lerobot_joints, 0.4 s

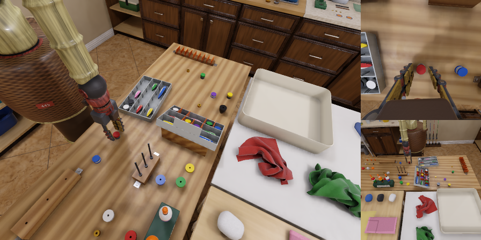R joints -32 27 47 98 -1 8 -11, 398 232 40, 0 0 -100, 70 -72 0, 45. Torso joints 420. Base. Camera 880 292 707, -52 29 -81, 43 90 5
{"j1.pos": -32.3, "j2.pos": 27.2, "j3.pos": 46.6, "j4.pos": 97.9, "j5.pos": -1.1, "j6.pos": 8.3, "j7.pos": -10.7, "grip.pos": 34, "t1.pos": 419.7, "forward.pos": 0.0, "left.pos": 0.0, "turn_left.pos": 0.0}

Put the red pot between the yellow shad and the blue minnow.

{"j1.pos": -32.3, "j2.pos": 28.4, "j3.pos": 47.0, "j4.pos": 97.0, "j5.pos": -1.2, "j6.pos": 7.2, "j7.pos": -10.7, "grip.pos": 34, "t1.pos": 419.7, "forward.pos": 0.2, "left.pos": -0.1, "turn_left.pos": 0.0}
